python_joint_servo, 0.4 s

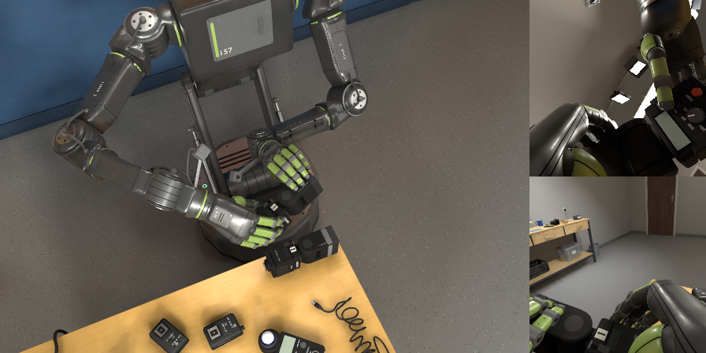R joints 75 49 -62 88 -74 47 -158, 577 -119 186, -10 72 -69, 94 30 18, 41, tips 13 16 125, 21 72 126, 4 73 126, -12 73 122, -28 70 109. L joints 42 5 -70 96 100 74 -118, 543 -39 183, 96 29 -2, -11 28 -95, 61, tips 16 -8 124, 21 -84 125, 5 -84 126, -13 -84 122, -28 -79 109. Torso joints 432. Camera 1073 -264 1178, -50 14 -85, 37 93 -6
right.servo_j([1.309, 0.849, -1.085, 1.539, -1.297, 0.820, -2.751])
right.gripper.move(0.041)
right.move_thumb(0.013, 0.016, 0.125)
right.move_index(0.021, 0.072, 0.126)
right.move_middle(0.004, 0.073, 0.126)
right.move_ring(-0.012, 0.073, 0.122)
right.move_little(-0.028, 0.070, 0.109)
left.servo_j([0.735, 0.080, -1.226, 1.680, 1.754, 1.300, -2.062])
left.gripper.move(0.061)
left.move_thumb(0.016, -0.008, 0.124)
left.move_index(0.021, -0.084, 0.125)
left.move_middle(0.005, -0.084, 0.126)
left.move_ring(-0.013, -0.084, 0.122)
left.move_little(-0.028, -0.079, 0.109)
torso.move(0.432)

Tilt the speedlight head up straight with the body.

right.servo_j([1.309, 0.853, -1.087, 1.540, -1.302, 0.815, -2.742])
right.gripper.move(0.026)
right.move_thumb(0.018, 0.048, 0.117)
right.move_index(0.020, 0.057, 0.122)
right.move_middle(0.004, 0.066, 0.124)
right.move_ring(-0.012, 0.070, 0.122)
right.move_little(-0.029, 0.068, 0.109)
left.servo_j([0.734, 0.077, -1.223, 1.680, 1.748, 1.303, -2.059])
left.gripper.move(0.077)
left.move_thumb(0.015, 0.002, 0.125)
left.move_index(0.021, -0.094, 0.125)
left.move_middle(0.005, -0.094, 0.126)
left.move_ring(-0.013, -0.094, 0.122)
left.move_little(-0.028, -0.090, 0.109)
